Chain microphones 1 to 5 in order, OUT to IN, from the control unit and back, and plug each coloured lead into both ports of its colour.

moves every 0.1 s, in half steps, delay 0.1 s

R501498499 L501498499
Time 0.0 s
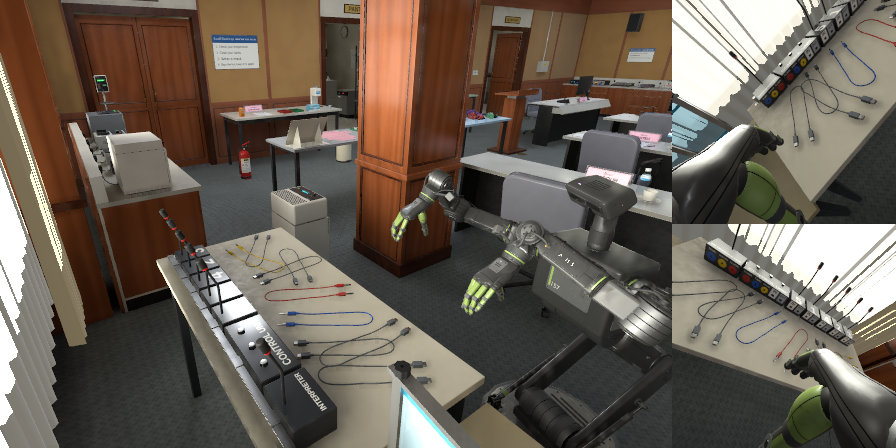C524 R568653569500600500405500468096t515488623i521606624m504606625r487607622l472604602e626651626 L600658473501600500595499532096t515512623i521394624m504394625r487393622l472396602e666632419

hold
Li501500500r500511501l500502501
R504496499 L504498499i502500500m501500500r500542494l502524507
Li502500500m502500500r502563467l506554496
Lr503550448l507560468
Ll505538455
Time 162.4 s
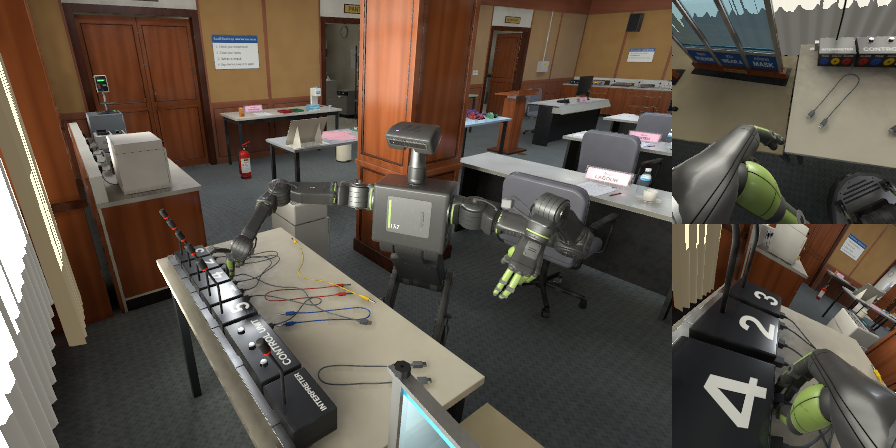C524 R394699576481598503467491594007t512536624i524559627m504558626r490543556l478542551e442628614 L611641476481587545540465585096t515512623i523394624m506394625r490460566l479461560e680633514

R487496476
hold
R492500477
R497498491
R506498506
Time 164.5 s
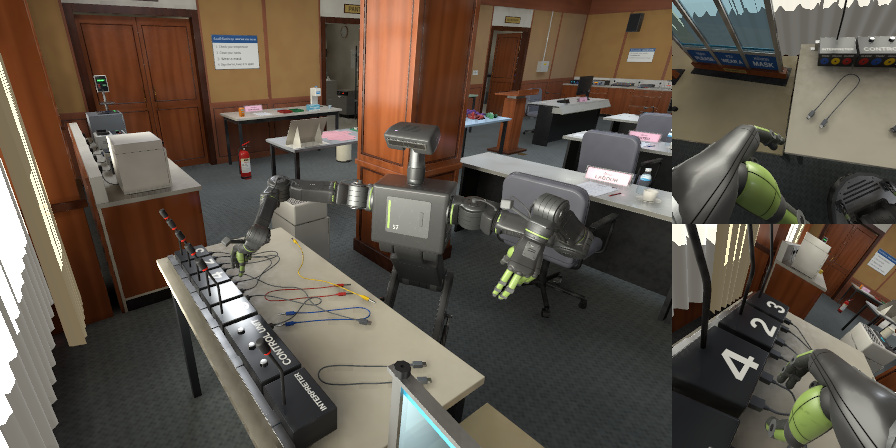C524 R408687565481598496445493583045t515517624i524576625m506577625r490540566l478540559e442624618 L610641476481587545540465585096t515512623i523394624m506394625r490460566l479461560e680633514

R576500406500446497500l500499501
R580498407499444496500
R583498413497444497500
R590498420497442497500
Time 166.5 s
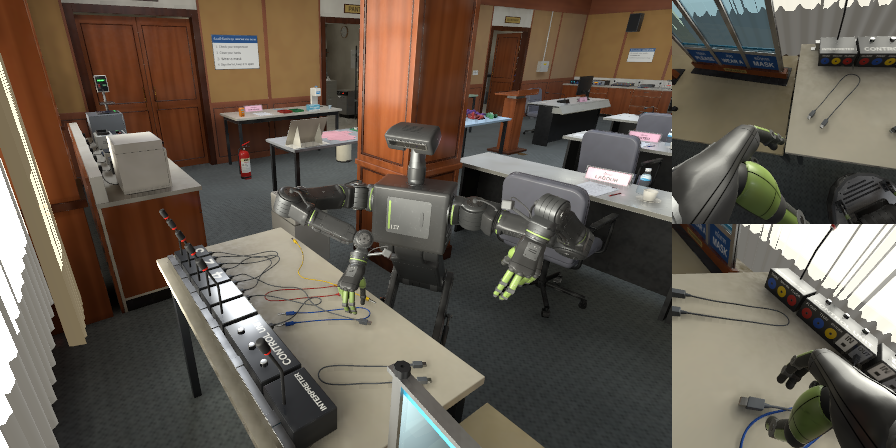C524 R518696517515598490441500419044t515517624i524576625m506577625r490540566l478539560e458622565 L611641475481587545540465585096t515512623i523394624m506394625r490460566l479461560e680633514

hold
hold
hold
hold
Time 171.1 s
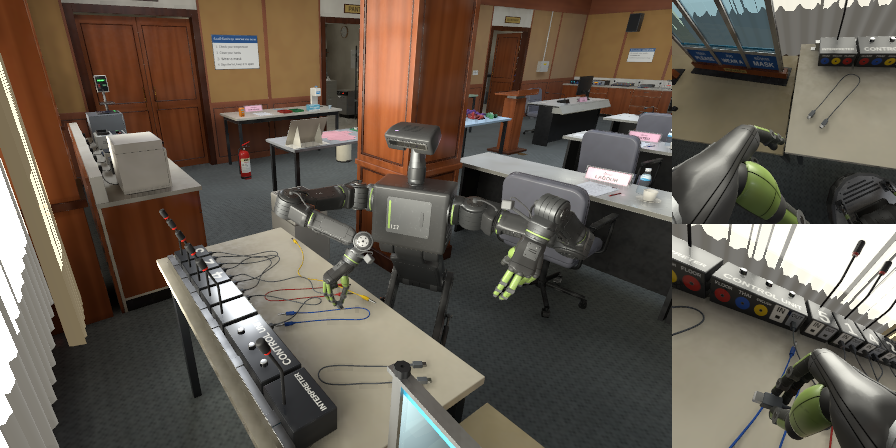C524 R497692522501599483402498479009t515530625i524554626m505552626r490542556l478542551e457622567 L610641476481587545540465585096t515512623i523394624m506394625r490460566l479461560e680633514

R435496519501568504500e507472499
R435498519503568503500e503478503
R435498519503568503500e501478504
R435500519501568501500
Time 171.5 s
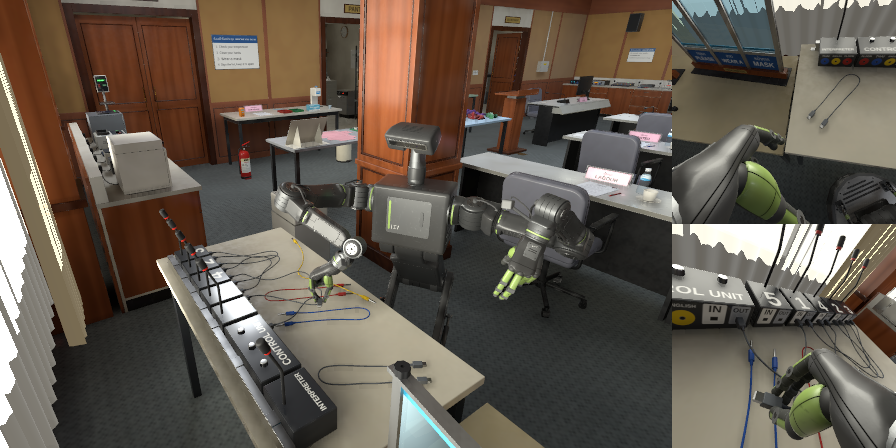C524 R482692526492599486405496530009t515530625i524554626m505552626r490543556l478542551e458616567 L611641476481587545540465585096t515512623i523394624m506394625r490460566l479461560e680633514

R435502517501568501500
R433506515503568503500
R435512511503566503500
R436516507501564501500
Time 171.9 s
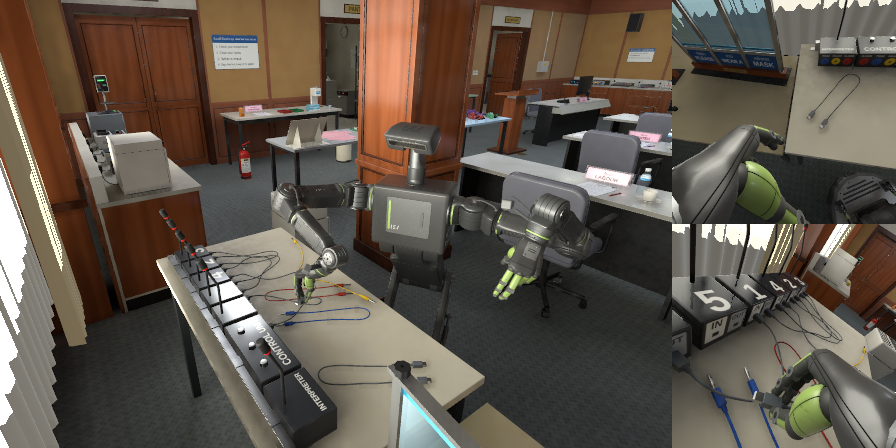C524 R467693529485599494433494574009t515530625i524554626m505552626r490543556l478542551e456617570 L610641476481587545540465585096t515512623i523394624m506394625r490460566l479461560e680633514

R438520502500550500500
R441522500500534500500
R453522498500518500500
R466518497
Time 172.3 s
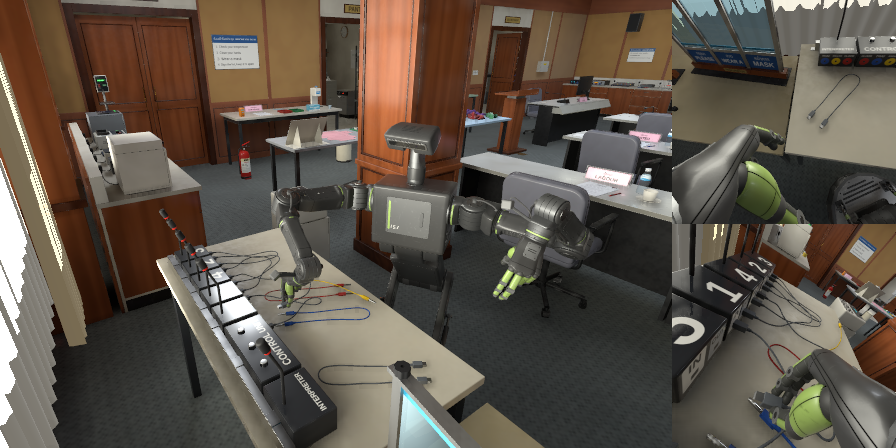C524 R453698529485599500462494592009t515530625i524554626m505552626r490543556l478542551e454623571 L610641476481587545540465585096t515512623i523394624m506394625r490460566l479461560e680633514

R482510498
hold
hold
R500498503
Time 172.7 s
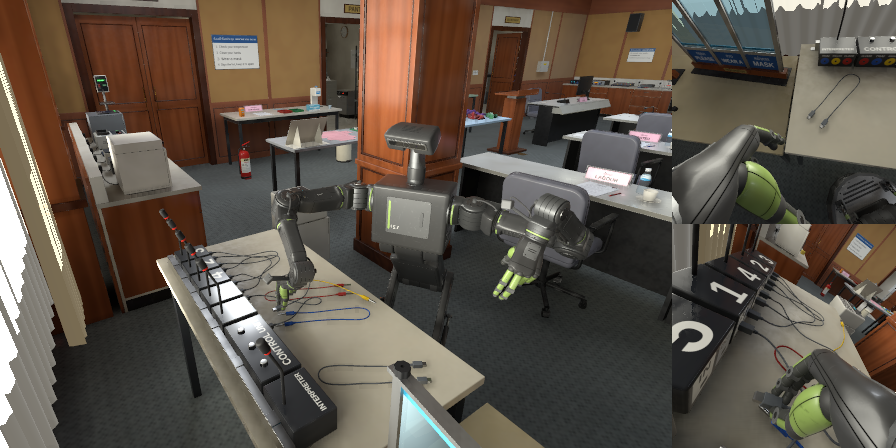C524 R451700529484599500462494592009t515530625i524554626m505552626r490543556l478542551e454624571 L610641476481587545540465585096t515512623i523394624m506394625r490460566l479461560e680633514

hold
R490496496501500499500
R476494484500500497500
R465496476499500496500
R456496470499500496500
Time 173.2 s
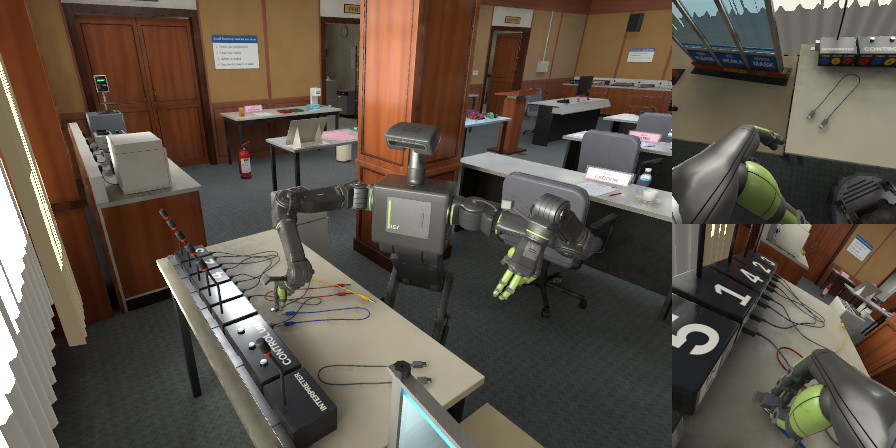C524 R448699526486599500461494592009t515530625i524554626m505552626r490543556l478542551e455625569 L610641476481587545540465585096t515512623i523394624m506394625r490460566l479461560e680633514

R458496471
R465496476
R476498484
R484498493
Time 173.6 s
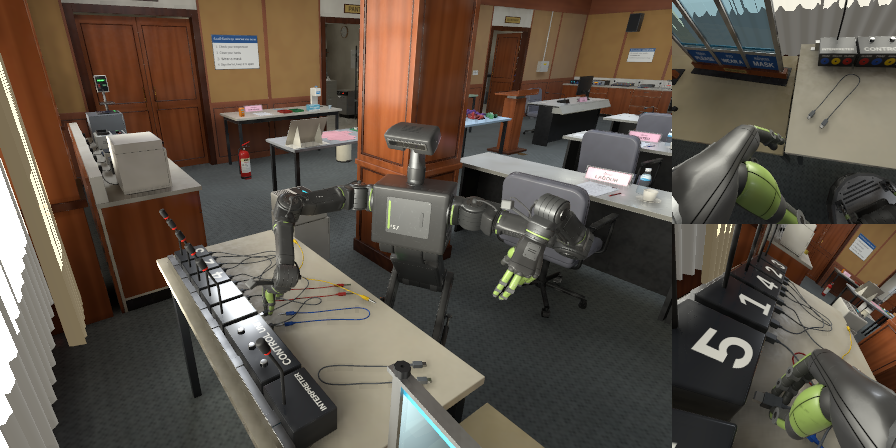C524 R439699520487599500461495592009t515530625i524554626m505552626r490543556l478542551e457626566 L610641476481587545540465585096t515512623i523394624m506394625r490460566l479461560e680633514

R490498499
R493498499
R494500497
R493500496
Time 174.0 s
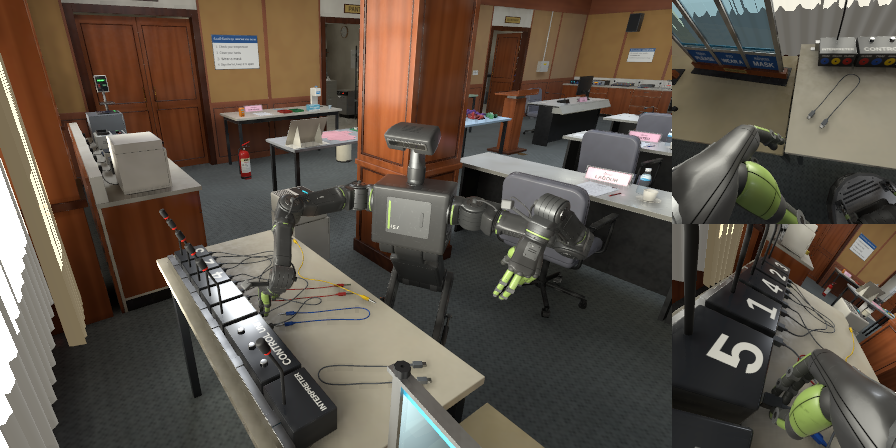C524 R437699519487599500461495592009t515530625i524554626m505552626r490543556l478542551e458627565 L610641476481587545540465585096t515512623i523394624m506394625r490460566l479461560e680633514

hold
R494498500
hold
hold
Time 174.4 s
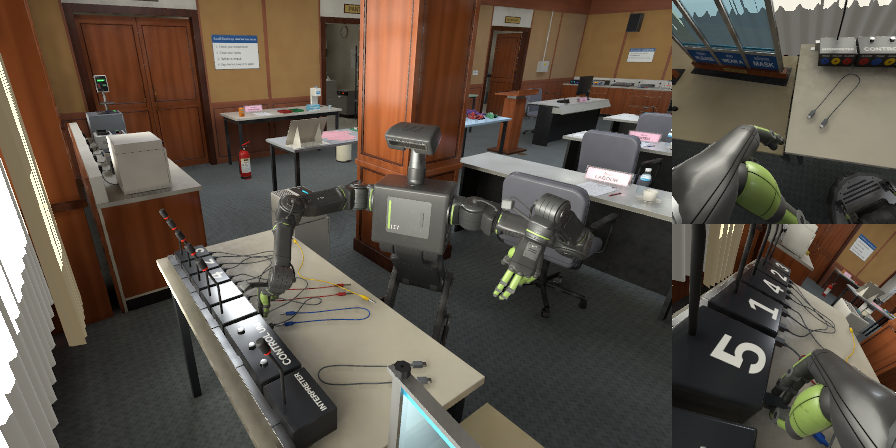C524 R437699518487599500461495592009t515530624i524554626m505552626r490543556l478542551e458627564 L611641476481587545540465585096t515512623i523394624m506394625r490460566l479461560e680633514

R496498499t503528490i497484494m500486493
R494498497t504535485i496481492m499483490
R489498494m500483490
R486498491t505536485i495480491m501483490
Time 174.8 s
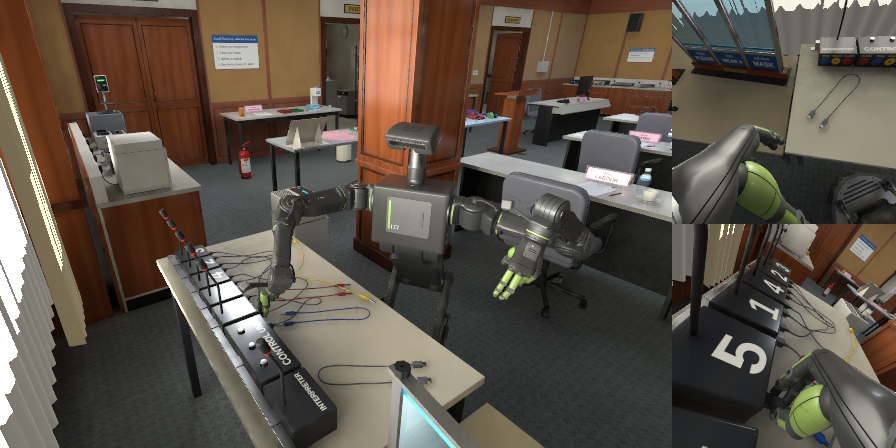C524 R437699518487599500461495592008t514530624i524554626m504552626r490543556l478542551e458627564 L611641476481587545540465585096t515512623i523394624m506394625r490460566l479461560e680633514

R483496489
R479496484
R473498481t504536484i494478490m499481489
R470498479
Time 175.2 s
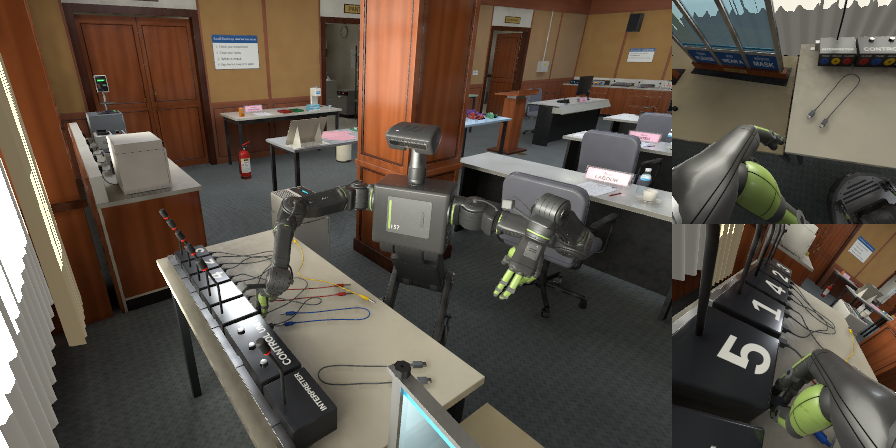C524 R436699517488599501461494592007t514531624i526554627m505553626r490543556l478542551e460628562 L611641476481587545540465585096t515512623i523394624m506394625r490460566l479461560e680633513

R478496480
R479496481
R480498480
R482500481
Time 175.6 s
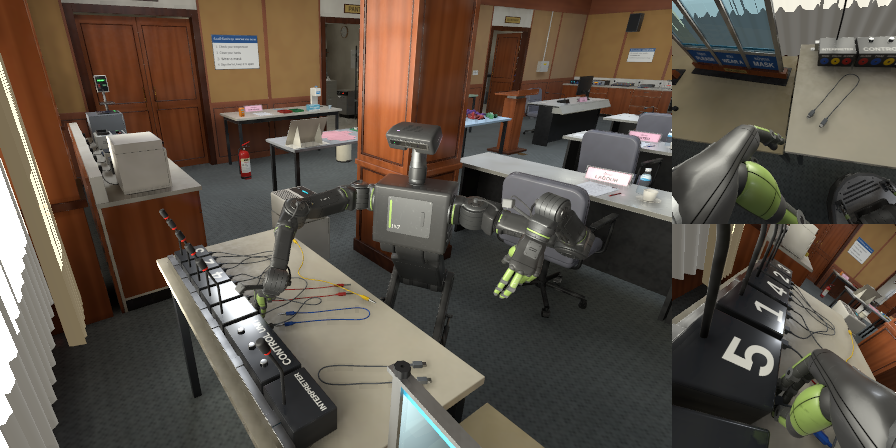C524 R435699517489599502461494592007t514533624i525555627m505554627r490543556l478542551e461629561 L611641477481587545540465585096t515512623i523394624m506394625r490460566l479461560e680634513

R490500493
R499500504
R504498507
R507498507
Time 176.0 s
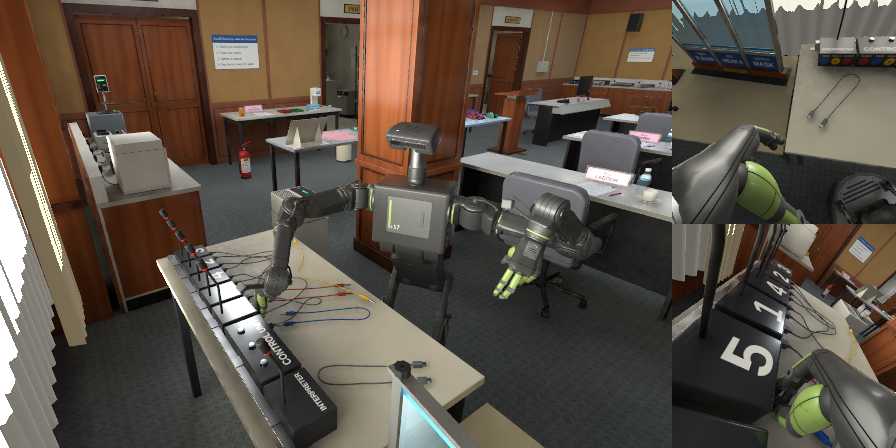C524 R435699517488599501461495592007t515532624i525555627m506553626r490543556l478542551e459627563 L610641476481587545540465585096t515512623i523394624m506394625r490460566l479461560e680633513

R506498506
hold
hold
hold
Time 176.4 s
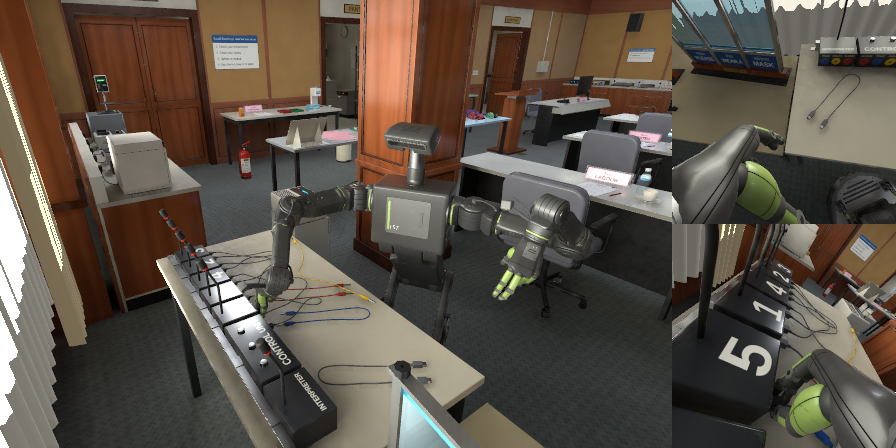C524 R435699517487599500461495592007t515532625i525555627m506553626r490543556l478542551e458627564 L610641475481587545540465585096t515512623i523394624m506394625r490460566l479461560e680633514

R500498503i493478491m498480489
R499498501t503525490i496488495m499490493r500500502l500500501
R499498501t501503498i499506499m500509498r500499503l500499503
R500496503t500488500i500519499m500518499r500498508l501497506
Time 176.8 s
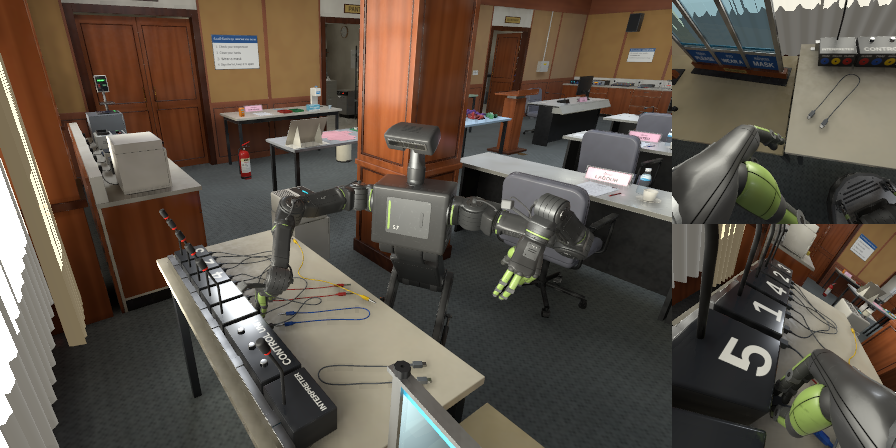C524 R435699517487599500461495592007t515531625i525555627m506553626r490542556l478542551e459627564 L610641476481587545540465585096t515512623i523394624m506394625r490460566l479461560e680633514

R508476506t500485500i499517499m500522500r500499505l501498506
R521452507500496500500t500484500i499517499m500517500
R552442499500478500500t500493500i499507499m500508500r500500502e499452510
R581446485499456499500t500499500m500502500l500500502
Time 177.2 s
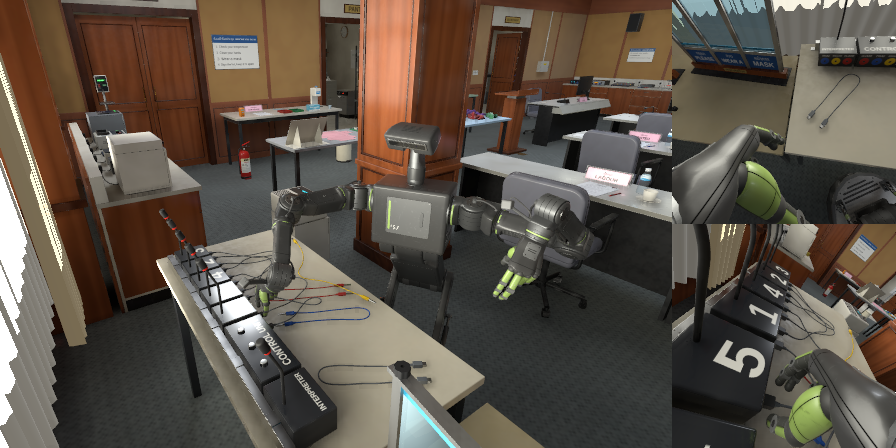C524 R437694518487599500460495592041t515518624i524573626m506575625r490541563l478539558e458624565 L610641476481587545540465585096t515512623i523394624m506394625r490460566l479461560e680633514

R599464467499438499500r500500502
R605484455497430500500m500499500r500500502
R606496451497426500500
R606500451499426499500l501500500
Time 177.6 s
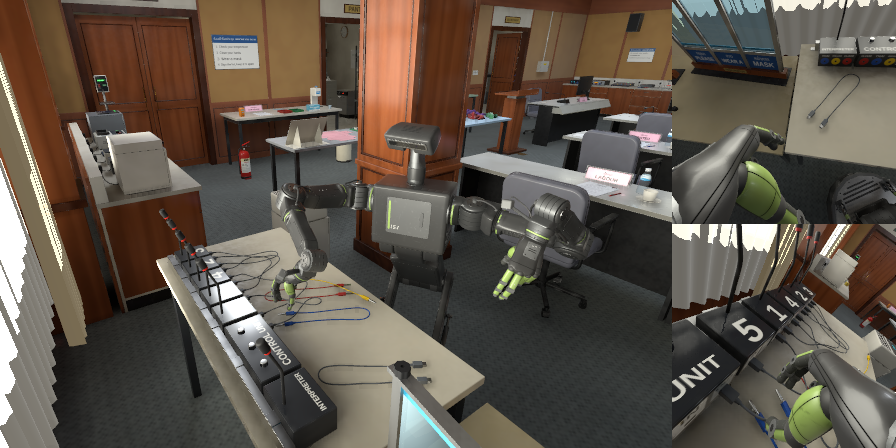C524 R458686511488599493426496567045t515517624i524576625m506577625r490541565l478539560e460615564 L611641476481587545540465585096t515512623i523394624m506394625r490460566l479461560e680633514

R606500451497426497500
R608498450497424497500
R608498450497424497500
R606500451499426496500
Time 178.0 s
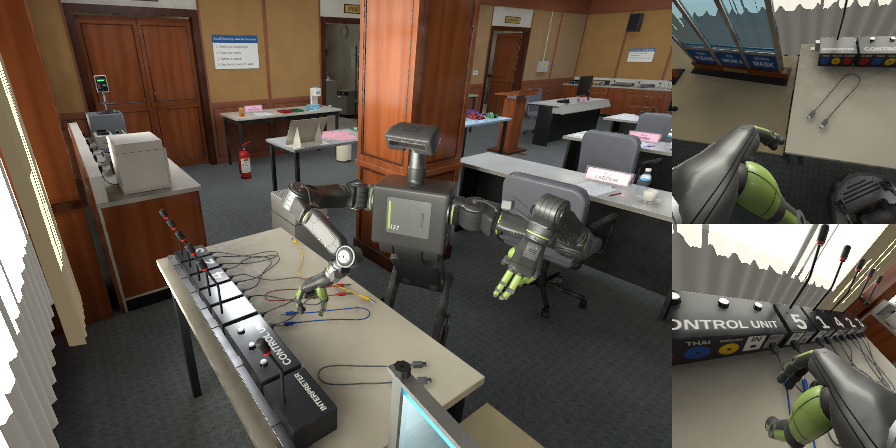C524 R482686500494599487401497516044t515517624i524576625m506576625r490541566l479539560e467613558 L610641476481587545540465585096t515512623i523394624m506394625r490460566l479461560e680634514

R605500450499426496500e533490473
R606498448497424497500
R606498448497424497500
R605500450499426496500
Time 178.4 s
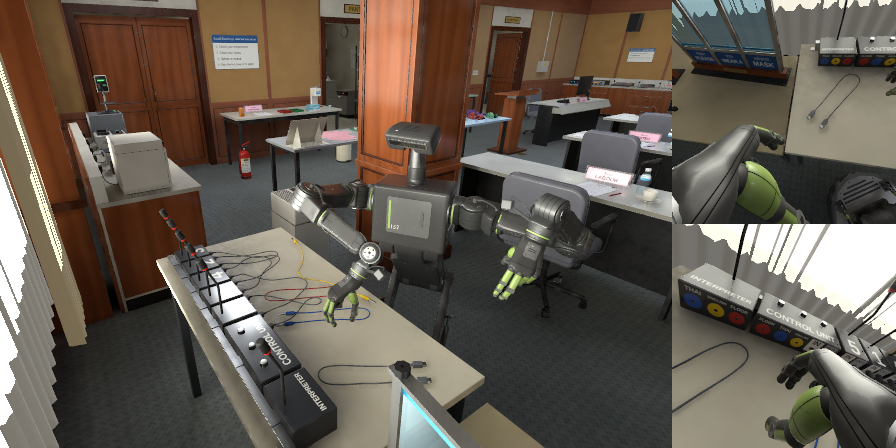C524 R509686487505599486411498454044t515517624i524576625m506576625r490541566l479539560e476611550 L610641476481587545540465585096t515512623i523394624m506394625r490460566l479461560e680633514

R605498447499426493500
R604500448500426494500
R604508448499426496500
R598518451499430496500
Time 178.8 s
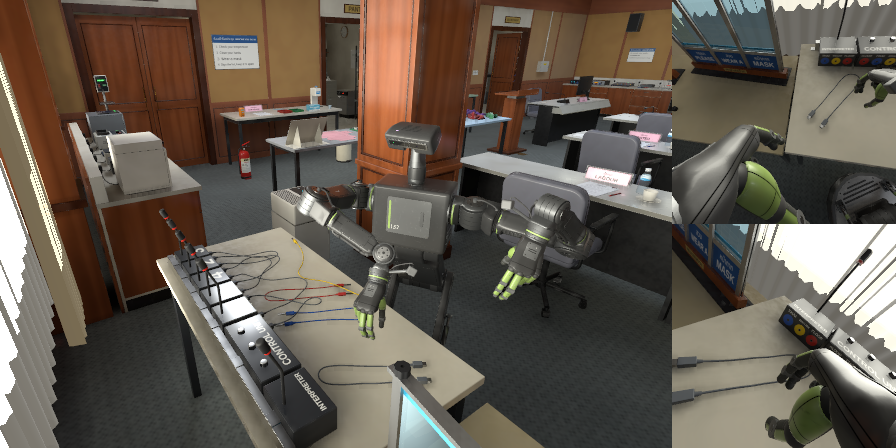C524 R530686477513599491444500417044t515517624i524576625m506576625r490541566l479539560e481613547 L610641476481587545540465585096t515512623i523394624m506394625r490460566l479461560e680633514

R585528458499450496500
R565536466499472496500
R543536478500488497500
R524530487
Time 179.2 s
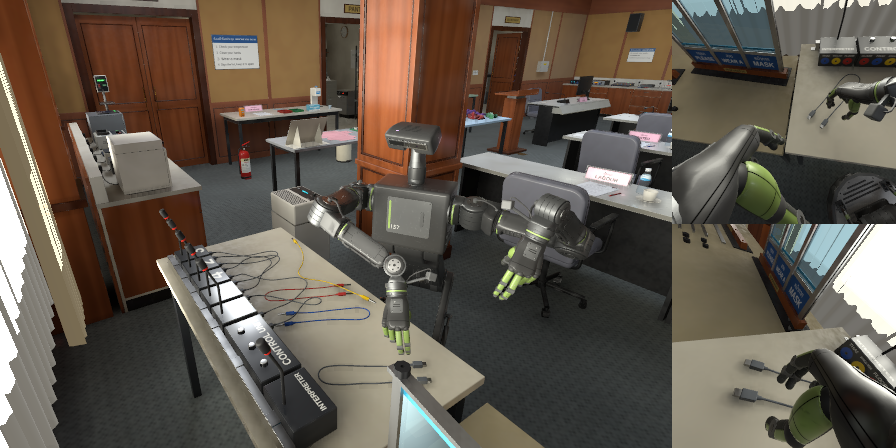C524 R549692468517598497480500402044t515517624i524576625m506576625r490541566l479539560e490620541 L611641475481587545540465585096t515512623i523394624m506394625r490460566l479461560e680633514

R510514496
hold
R497498503
hold
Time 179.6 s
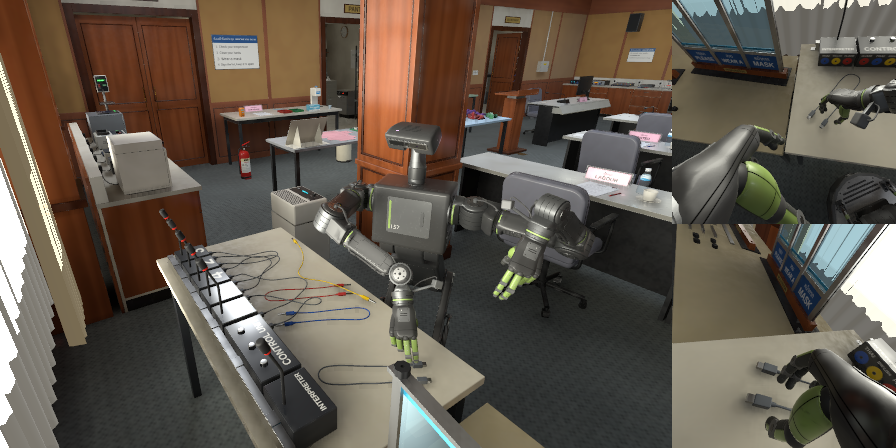C524 R553697466518598497481500402044t515517624i524576625m506576625r490541566l479539560e493624539 L610641476481587545540465585096t515512623i523394624m506394625r490460566l479461560e680633514

R500502503t500505500i500496500m500495500e501510499
R506514500e503530497
R509528497497498500500i500496500m500495500e504548496
R509532497t500504500i500496500m500495500e504554499
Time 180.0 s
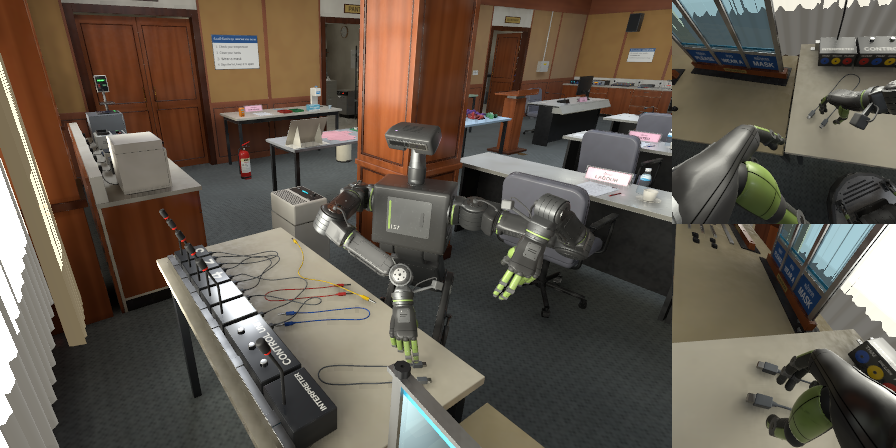C524 R553698466518598497481500402038t515521624i524573625m506573625r490541566l479539560e493626539 L611641476481587545540465585096t515512623i523394624m506394625r490460566l479461560e680633514

R504532499t500504500i500496500m500495500e501554501
R500522500t500504500i500496500m500495500e500542503
R500514503t500504500i500496500m500495500e500528503
Rt500504500i500496500m500495500
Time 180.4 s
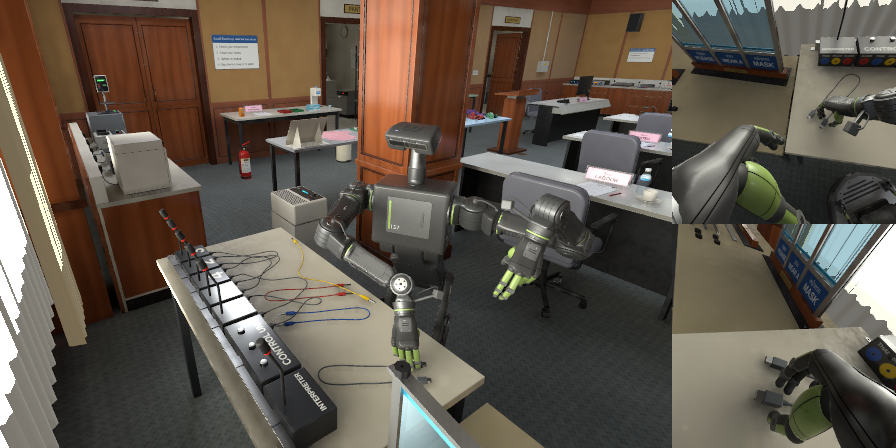C524 R555705465518598496482499402028t515525624i524569625m506567625r490541566l479539560e493637539 L610641476481587545540465585096t515512623i523394624m506394625r490460566l479461560e680633513

R499500501t500504500i500496500m500495500
Rt499504500i500496500m500495500
Rt499504500i500496500m500495500
Rt500504500i500496500m500495500
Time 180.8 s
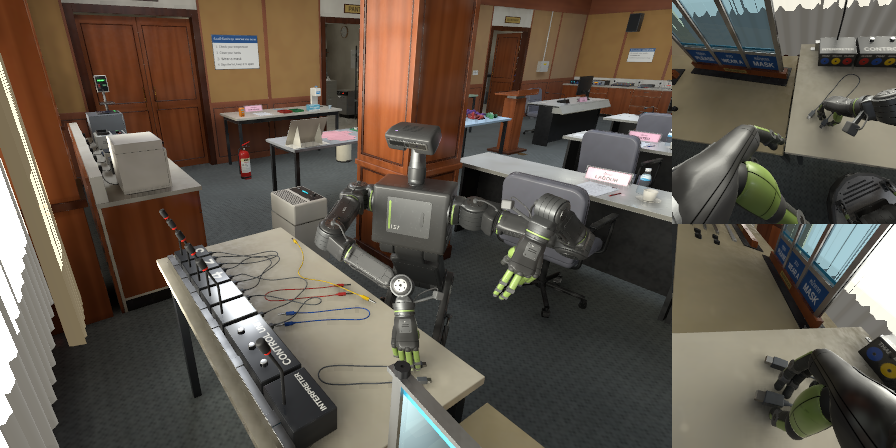C524 R555706465518598496482499402016t515530624i524563625m506560625r490541566l479539560e493638539 L611641476481587545540465585096t515512623i523394624m506394625r490460566l479461560e680633514

Rt500500499i500496500m500501500
Ri500496500m500501500
Rt500499500i500496500
Ri500495500
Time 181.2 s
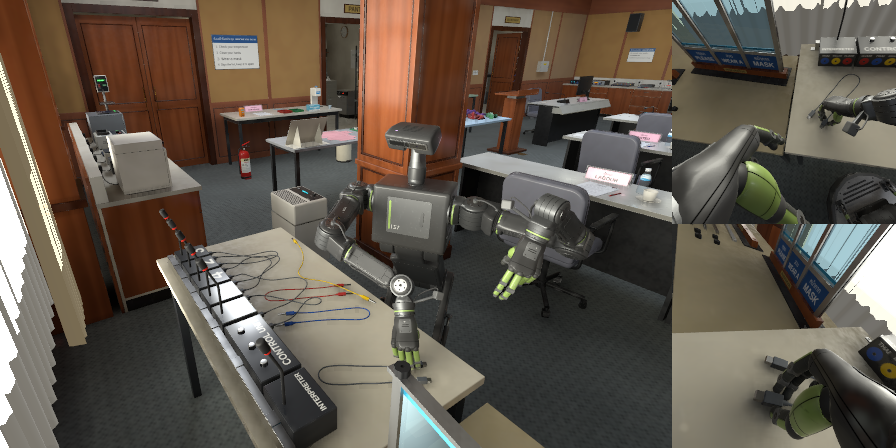C524 R555706465518598496482499402014t515530624i524559625m506559625r490541566l479539560e493638539 L611641476481587545540465585096t515512623i523394624m506394625r490460566l479461560e680633514

Rt500503500i499499500m500499500
R497496506t501510497i499497498m500496498r500500498l500500498
R486480514t502516495i498495497m499493497r500500497
R470460524500504500500t501513496i499494497m499495498r500500497l501500497
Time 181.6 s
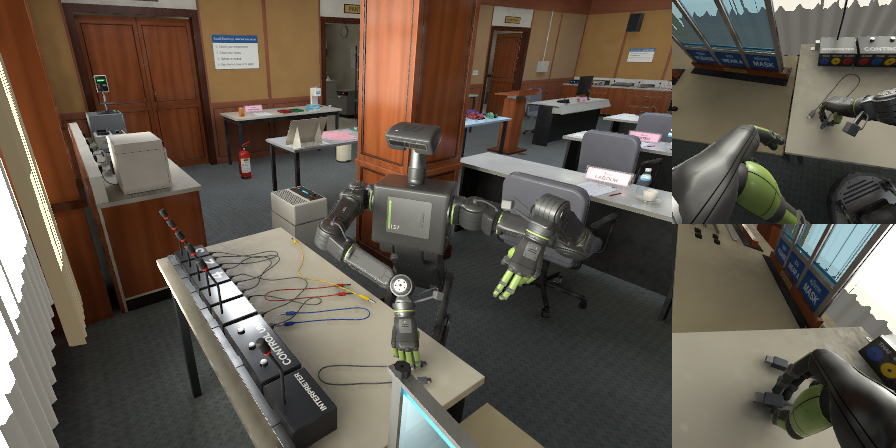C524 R554705466518598496482499402011t515532624i524557625m507558624r490541565l479539559e491637539 L611641476481587545540465585096t515512623i523394624m506394625r490460566l479461560e680633514

R450446538499518499500t501510498i499493498r500500497
R435444550500534500500t501510497i499494498r500500497l501501497
R428452558500550500500t501512496i498493498m500495498r500500497
R426464559499562501500t501515496i498492498m500494498r500500497l500500498
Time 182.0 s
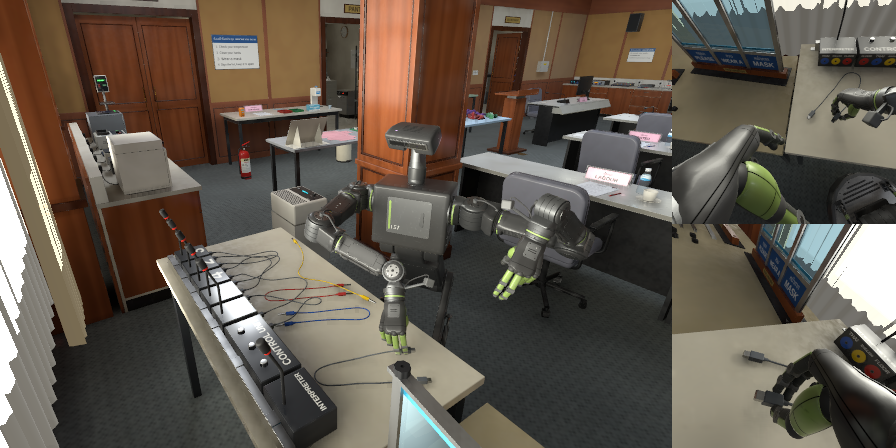C524 R543695474517598492465499406010t515532624i524557625m506557624r490541561l479540555e480630545 L610641476481587545540465585096t515512623i523394624m506394625r490460566l479461560e680633514

R423480562500566503500t502516495i498491497m500493497r500501497l500500498
R422490563500568503500l500500498
R420496565500568503500t502516495i499490497m500492497r500501498l500501498
R420498565501568501500r500501498
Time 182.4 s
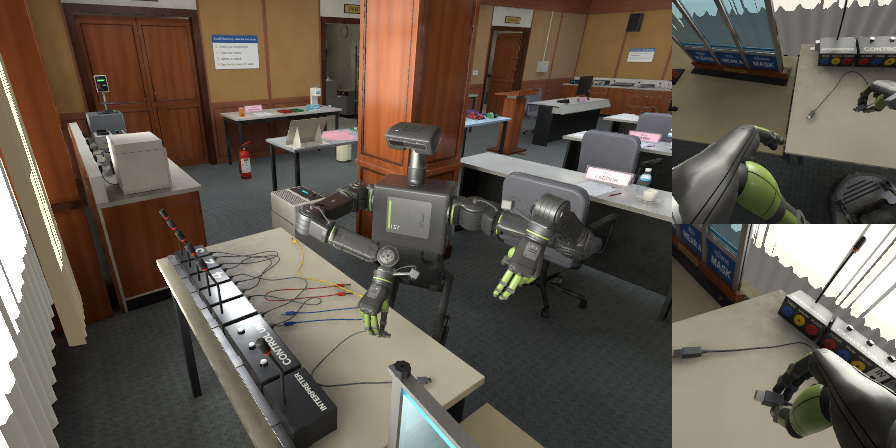C524 R526691486511598485425498434009t515533624i523557626m506557625r490541558l479540553e474628549 L611641476481587545540465585096t515512623i523394624m506394625r490460566l479461560e680633514

R420498565501568501500
R420498565500570503500e483486514
R422500563500568503500t502518494i497490496m499492496r500501499l500501499e486458514
R419498563501568501500e491444514
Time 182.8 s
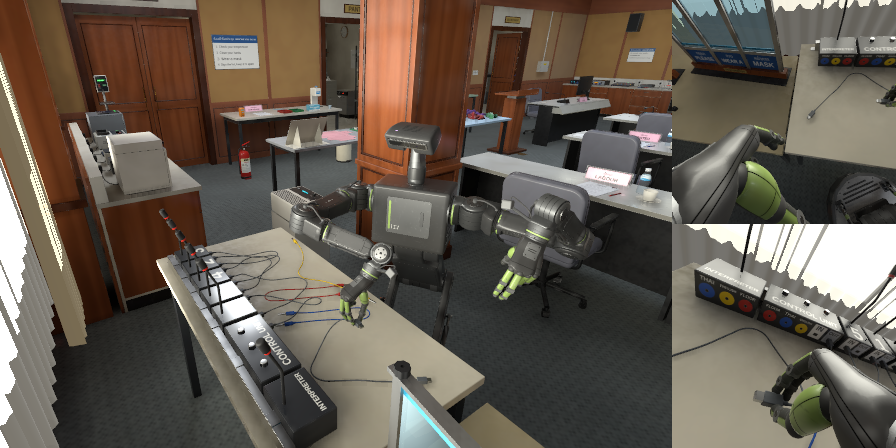C524 R511691498503598481404498472009t515532624i525557626m507557625r490542557l478541552e471628552 L610641476481587545540465585096t515512623i523394624m506394625r490460566l479461560e680633514

R422500563503568503500e493444516
R419498563503568503500e489452520
R420498562501568501500e479472527
R419498560501568501500e479474530
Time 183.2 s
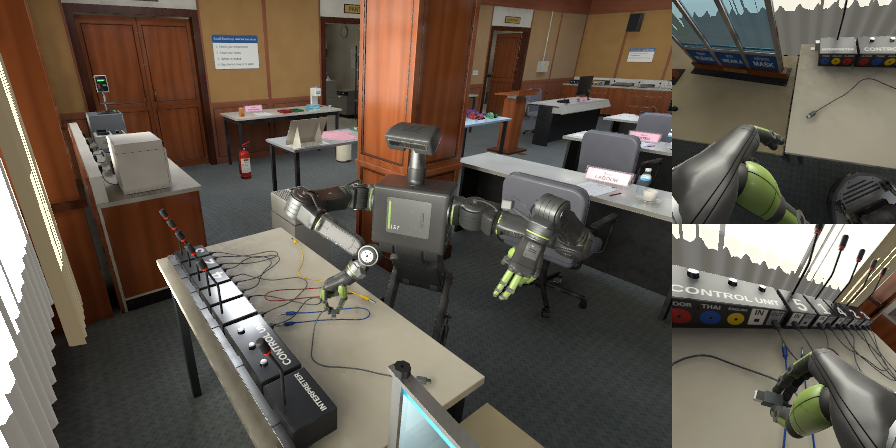C524 R493691511493598483402497522009t515532624i523557626m507556625r490543556l478542551e467617556 L611641476481587545540465585096t515512623i523394624m506394625r490460566l479461560e680633514

R420498562501568501500e474484534
R422496560501568501500e467500538
R419500557503568503500t501515495i499491497m499493497e464512541
R418508556501566501500t501513497i499492498m499494498e466518542
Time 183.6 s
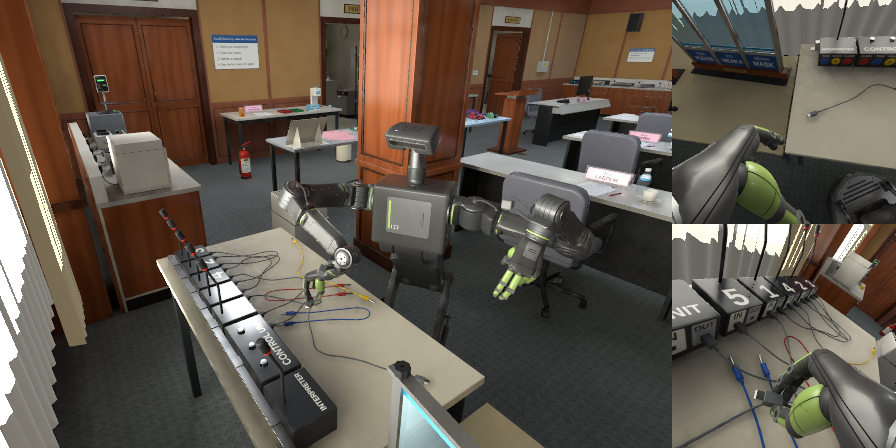C524 R476691524485598489426497567009t515532624i523557626m506556625r490543556l478542551e461614564 L610641476481587545540465585096t515512623i523394624m506394625r490460566l479461560e680633514

R418514550501562501500e467518544
R415518545501556501500i498492497
R419524535501536501500t501514496
R428528526i498491497m500493497
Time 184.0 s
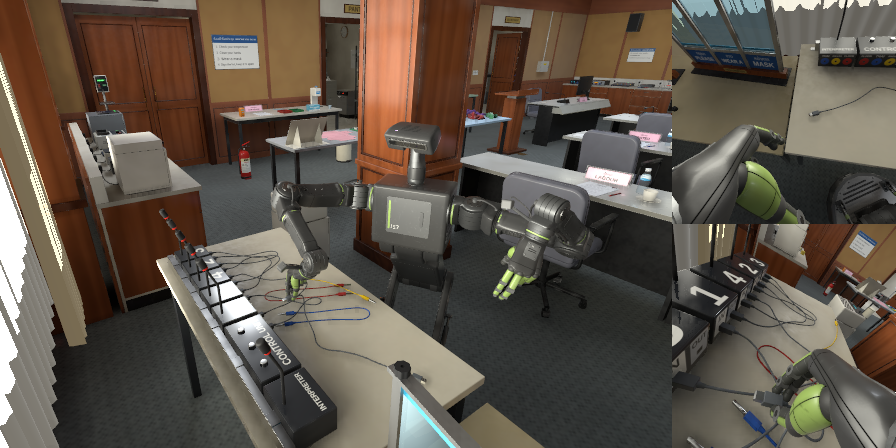C524 R457694534482598498465495593010t515532625i524557626m506556625r490543556l478542551e453617574 L610641476481587545540465585096t515512623i523394624m506394625r490460566l479461560e680633514

R443524519i499492497m500494497
R462516512
R482506507
R496502501i498492497
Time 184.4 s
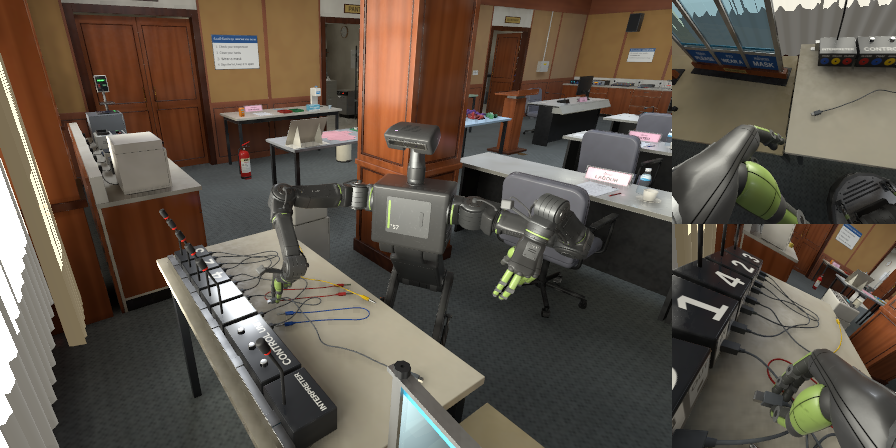C524 R444700538482598499470495595009t515532625i524556626m506556625r490543556l478542551e450621579 L610641476481587545540465585096t515512623i523394624m506394625r490460566l479461560e680633514

hold
hold
R500498503
hold
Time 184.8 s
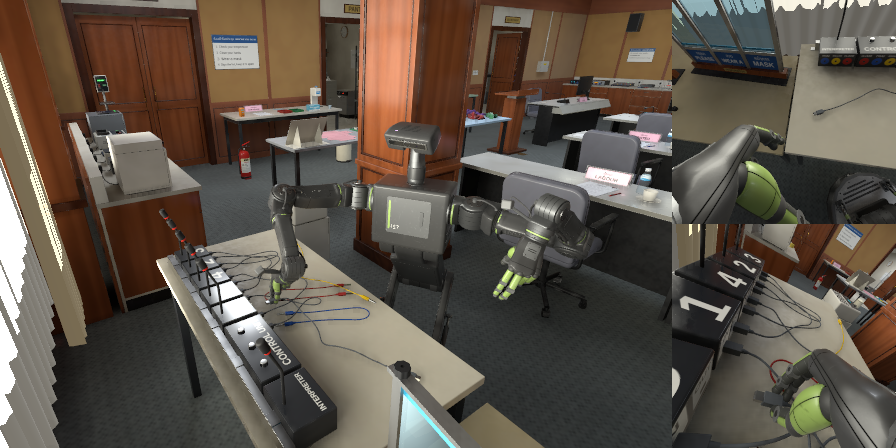C524 R444700538481598499470495595009t515532625i524556626m506556625r490543556l478542551e450621579 L610641476481587545540465585096t515512623i523394624m506394625r490460566l479461560e680633514

R500498503
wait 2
R486496491500498497500
R470494479499496496500
R459494473499496496500
